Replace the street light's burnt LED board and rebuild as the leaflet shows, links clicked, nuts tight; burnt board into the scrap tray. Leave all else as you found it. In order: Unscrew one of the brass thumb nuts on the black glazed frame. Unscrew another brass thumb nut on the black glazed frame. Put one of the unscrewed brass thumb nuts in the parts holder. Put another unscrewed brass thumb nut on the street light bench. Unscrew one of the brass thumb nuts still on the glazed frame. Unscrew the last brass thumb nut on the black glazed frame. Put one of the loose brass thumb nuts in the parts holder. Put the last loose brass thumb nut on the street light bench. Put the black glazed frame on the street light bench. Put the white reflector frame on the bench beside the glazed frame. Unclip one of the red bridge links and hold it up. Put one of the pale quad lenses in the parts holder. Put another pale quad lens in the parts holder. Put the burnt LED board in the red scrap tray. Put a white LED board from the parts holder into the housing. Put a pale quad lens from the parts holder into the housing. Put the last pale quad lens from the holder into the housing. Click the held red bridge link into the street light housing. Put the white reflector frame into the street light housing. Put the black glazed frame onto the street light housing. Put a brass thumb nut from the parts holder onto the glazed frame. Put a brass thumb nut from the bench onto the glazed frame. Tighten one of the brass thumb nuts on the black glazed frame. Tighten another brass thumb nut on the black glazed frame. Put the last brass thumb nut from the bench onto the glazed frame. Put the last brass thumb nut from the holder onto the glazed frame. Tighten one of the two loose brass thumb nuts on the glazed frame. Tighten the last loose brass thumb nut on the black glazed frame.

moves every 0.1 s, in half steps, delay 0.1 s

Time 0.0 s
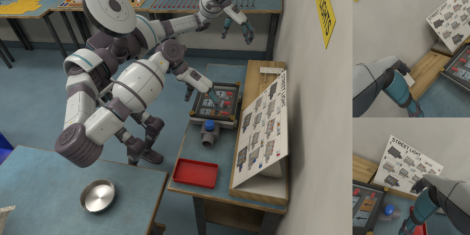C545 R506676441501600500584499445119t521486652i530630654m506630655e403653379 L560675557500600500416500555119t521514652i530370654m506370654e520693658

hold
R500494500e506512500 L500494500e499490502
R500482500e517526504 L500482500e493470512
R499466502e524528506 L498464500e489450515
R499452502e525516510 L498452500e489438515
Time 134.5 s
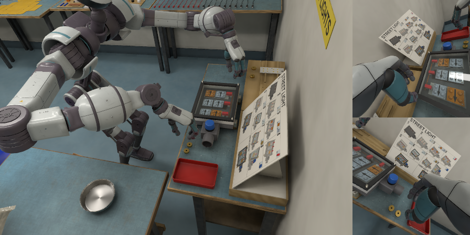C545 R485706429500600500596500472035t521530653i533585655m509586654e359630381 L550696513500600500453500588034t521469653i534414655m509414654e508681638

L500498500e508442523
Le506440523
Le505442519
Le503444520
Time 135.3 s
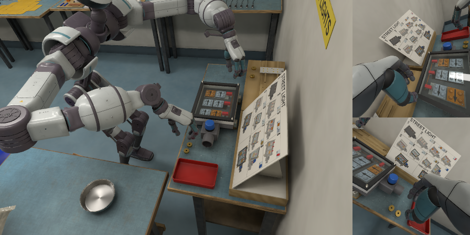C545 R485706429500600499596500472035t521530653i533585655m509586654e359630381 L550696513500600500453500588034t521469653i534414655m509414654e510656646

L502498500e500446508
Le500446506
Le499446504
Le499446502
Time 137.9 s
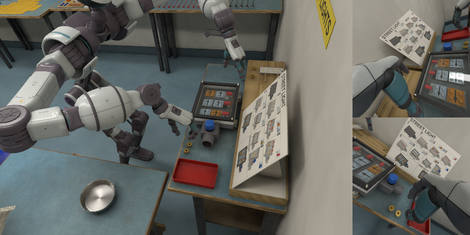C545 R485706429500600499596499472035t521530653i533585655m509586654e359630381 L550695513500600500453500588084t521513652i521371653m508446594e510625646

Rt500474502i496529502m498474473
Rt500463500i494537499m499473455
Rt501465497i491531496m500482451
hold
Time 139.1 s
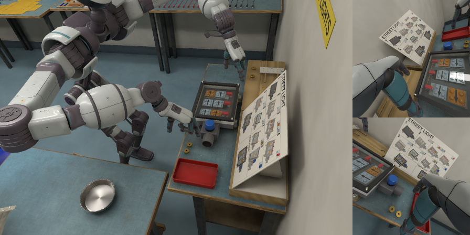C545 R485705430500600500595499468075t521492653i521621654m508554593e362629381 L550696513501600500453500588073t521507653i521379655m508446593e510626646

R525492576498542500500t500510500i500490500e615472517 L508522500t500489500i500511500e504504499
R528496586498542500500t500510500i500495500e637466528 L508522498498500499500i500505500e499508496
R529498590498542499500t500509500i500495500e646470540 L506526499t500494500i500505500
R527502592498542499500t500503500e648474550 L506526500498500499500t500499500i500501500
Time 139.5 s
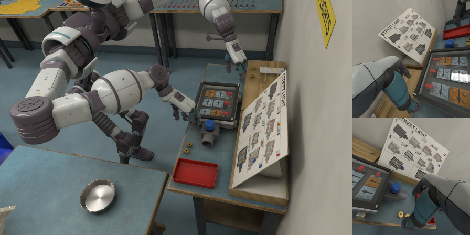C545 R490701445502600500581498442053t522507654i521606655m508554593e383624384 L552701513501600499452502588051t521492653i522395655m508446593e510627646

R526504586498542500500t500502500i500497500 L506524500t500493500i500508500m500500498
R526506580496540501500t500499500i500498500 L504520499498500499500t500498500i500501500m500499500
R520514565496536501500t500507500i501492500m500500498 L502520500t500493500i500506500m500500499
R514522550498528500500t500500499i500499500m501500500 L500516500t500501500i500497500m500500501
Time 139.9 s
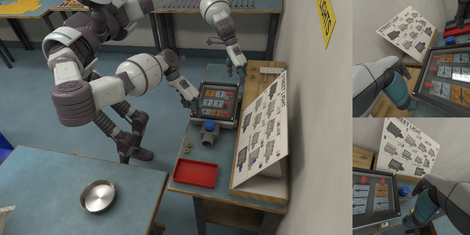C545 R495701460503600499563497422048t522511654i521604655m508554593e412620395 L553706513502600498452503588045t521488653i522399655m508446592e511630646

R509526527498518500500t500501500i500502500m500500501 L500512500t500501500
R502528510m500500501 L500512498
R500518500500502500500i500502500
hold
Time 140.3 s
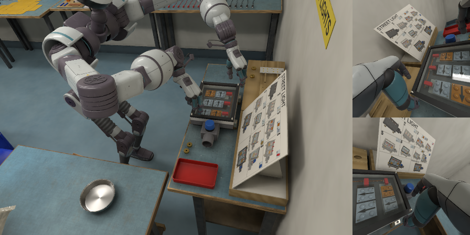C545 R498707469502600497548496412046t522512653i521603655m509554593e425623402 L553709513502600497452504588045t522487653i521397655m508446593e511631645

L500500500
hold
hold
hold
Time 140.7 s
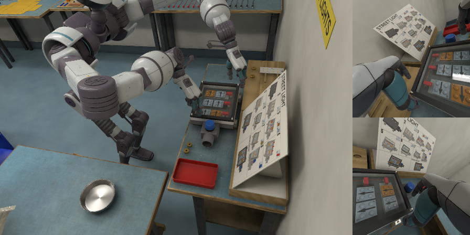C545 R498708469502600497548496412046t522513654i521603655m509554593e425623402 L553710512502600497452504588045t522487653i521397655m508446593e511632645

R500518500 L498518500
R500536500e509512504 L498534500e503508495
R500542500 L500542500
R502532500 L501532498498498500500
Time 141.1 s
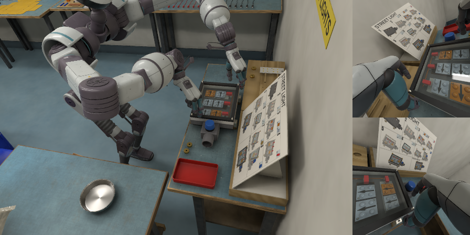C545 R498711469502600497548497412046t522513654i521603655m509554593e426625402 L553713513502600497452504588045t522487653i522397655m508446593e511633645

R498520500 L500522500
R498506500 L500506500500500500500
hold
hold
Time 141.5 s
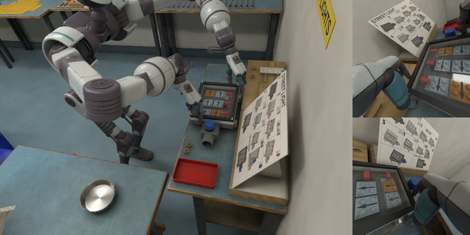C545 R498716469502600497548496412046t522513654i521603655m509554593e426627402 L553718512502600496452504587045t522487653i522397655m508446593e512635645

Rt500501500i500498500 Lt500498500i500502500
Rt500505500i500495500 Lt500494500i500505500
hold
Ri500495500 Li500505500
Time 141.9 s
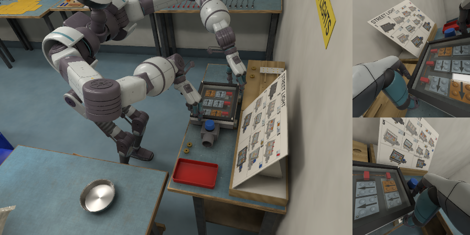C545 R498716469502600497548496412044t522514654i522601655m509554593e426627402 L553718512502600497452504588043t522485653i522399655m508446593e512635644

Rt500504500i500495500 Lt500501500i500505500
Ri499500500 L500500500i500505500
Rt500502500i500497500 Lt500497500i500503500
Rt501509499i502489499m500500497 Lt501488499i501510499m500500497
Rt502517497i503481497m500499496 Lt501480498i502518497m500501496
Rt502520497i503479497 Lt502479497i503520496
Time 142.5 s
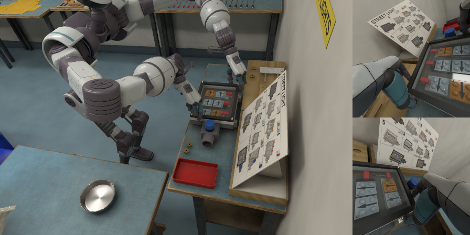C545 R498716469502600497548496412037t521518654i521597655m509554592e426627402 L553718512502600497452504588036t521482653i521405655m508446592e512635644

Rt503521496i503478496m500500496 Lt504479497i503522496m500500496
Rt505520497i503478496m500500496 Lt506480497i503521496m500500496
Rt506519497m500500496 Lm500500496
Rm500500496 Lm500500496
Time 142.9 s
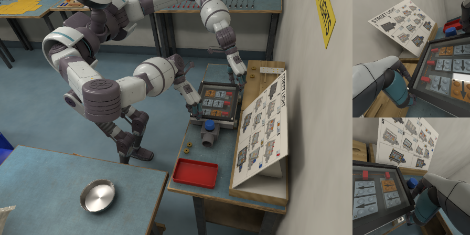C545 R497716468502600497548496412027t518525652i522591654m509554587e426627402 L554718513502600497451504587026t518475653i522411654m508446587e511635645

Rt507518497m500500496 Lm500500496
hold
R505494505m500500496 L492496494t508482497m501500496
R505488505500500500500 L494490493
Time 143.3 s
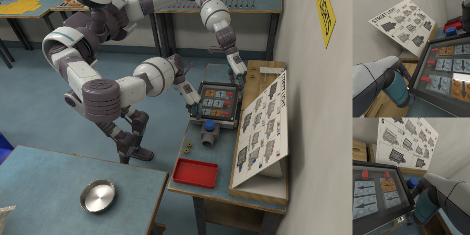C545 R497716468502600497548496412026t518526652i522591654m509554582e426627402 L554718513502600497451504587025t518474653i522411654m508446582e511635645

R503484505 L492484494498502500500
R504480507t508518497m500502499 L492480494t508481496m500498499
R503478505 L490478494
R505478505 L492478494500502500500
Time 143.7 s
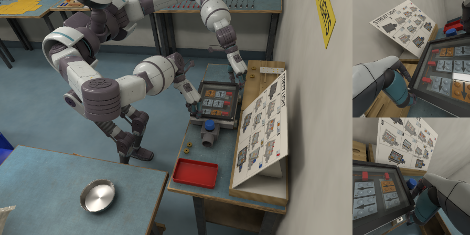C545 R497714468501600497548496412027t518526653i522591654m509554579e426626402 L554716513502600497452504587025t518474653i522412654m509446579e511634645

R505478505 L492478494
R505478505t509517497 L492478494
R505478505 L492478494e500486498
R505480505 L492480494t509481496e500484498
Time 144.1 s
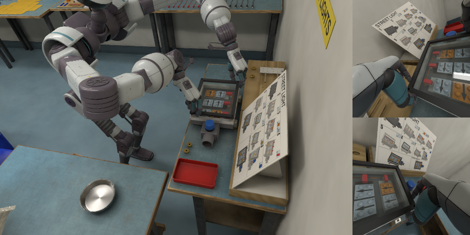C545 R497710468501600497548496412027t518526653i522591654m509556579e425624402 L555713513502600497452504588025t518474653i522412654m509444579e511633645

R505486505 L492484492
hold
hold
Rt509518497i502481496
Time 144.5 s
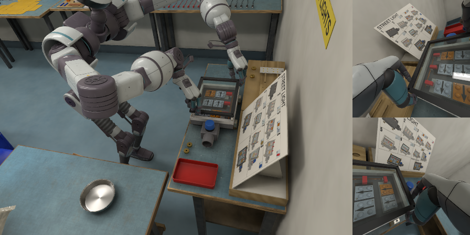C545 R497708469501600497548496412027t519526653i522591654m509556579e425623402 L555710513502600497452504588025t519474653i522412654m509444579e511631645

R507492504 L492492494
R506474507 L491474496t510481496i502517496
R508454515 L492456502
R511454545t510517497 L496454532
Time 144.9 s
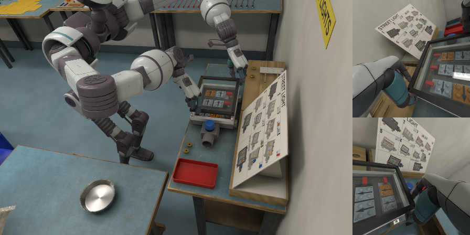C545 R497705469501600497548496412027t519527653i522591654m509556579e424622402 L555707513502600497452504588026t519474653i522412654m509444579e511630646

R515466579t504517496i503480496e560478549 L500466568e466492562
R520482606e583460578 L505484594e457500575
R525490615e586450590 L507492603e456508581
R523496616e586462596 L507496603t511481496e449514579
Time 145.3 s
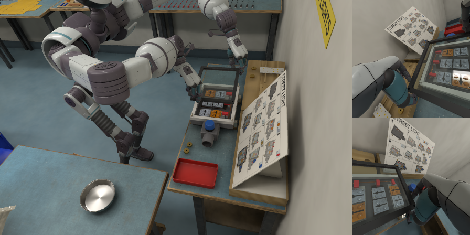C545 R499700484501600497548496412026t517528652i522591654m509556579e434616410 L557702529503600497452504588026t519474653i522412654m509444579e505629657

R520496615e577452602 L507496601e451514576
R520494613e572460606 L506496598e449514570
R522494612e567480603 L504498600e449516566
R522496614 L507496601e444516563
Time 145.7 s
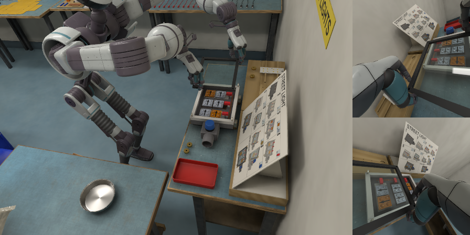C545 R503700506501600496547496412025t517528652i522591654m509556579e450608430 L560702551503600497452504588026t520474653i522413654m509444579e494632673

R523496616 L507498601e445516559
R521496616 L507498601e445518553
R520496615 L507498601t503481496i503517496e447516550
R520498615 L507498601e447514544
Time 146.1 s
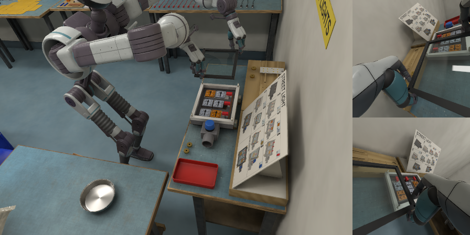C545 R507700529501600496547496412025t516528652i522591654m509556579e463608450 L564702574503600497452504588026t520475653i522413654m509444579e483636686

R521504610e543540588 L505504596
R517536586e543602555 L503536571
R513572559e536650528 L500574543
R511598528503498497500e522668505 L497596513500500502500
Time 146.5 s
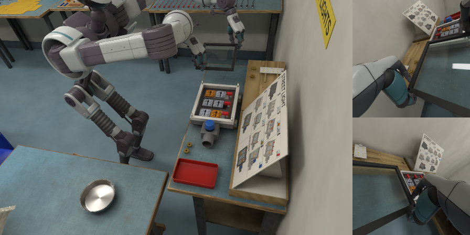C545 R509705548501600496547496412025t516528652i522591654m509556579e472618467 L566707593503600497451504587024t517473652i522413654m509444579e473639694

R509604510e507652496 L495602497
R503598505e497638497 L489598490
R504580507e494598501 L492580492
R504562507501498498500e495562503 L490562494
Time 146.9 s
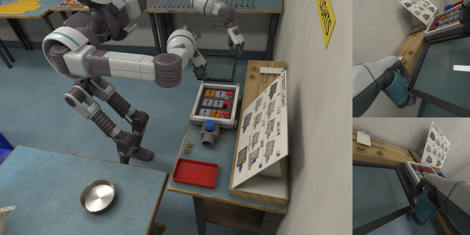C545 R510725549501600497547497412025t516528652i522591654m509556579e474650467 L567727594502600497451503587024t516473652i522413654m509444579e474642693

R506542507e494548501 L490544492
R506528507e494542500 L491528490
R505524505e494540500 L489526490
R505512505e496524501 L491514490
